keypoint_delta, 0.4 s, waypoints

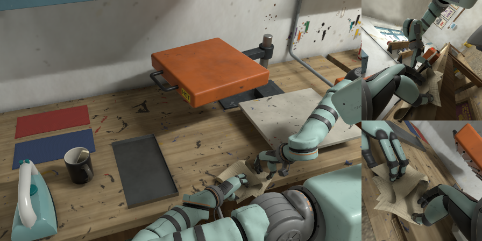R 264 818 769, 0 100 -1, -65 1 76, 24, tips 12 21 104, 18 57 105, 3 57 106. L 181 820 700, 48 77 43, -56 64 -52, 33, tips 13 -17 104, 18 -62 106, 3 -63 105. Camera 832, -1 61 79, 100 1 0

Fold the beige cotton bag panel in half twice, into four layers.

R500501500503500496497500503t500500500i500500500m501501499 L503497501498503500502496505t500502500i500498500m500498500
